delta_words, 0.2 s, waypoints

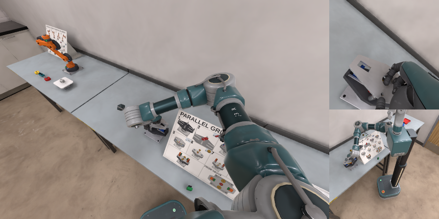R -74 575 381, -1 100 -1, 54 1 84, 15, tips 19 26 107, 20 67 108, 7 45 63, -10 43 56, -22 42 51. Base. Camera 1514, 0 76 65, 100 0 0

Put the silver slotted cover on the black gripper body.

R right 1 down 3 cw 1 tipleft 1 close 15t503518493i501482490m500500500r500501501l500500500 B500500500
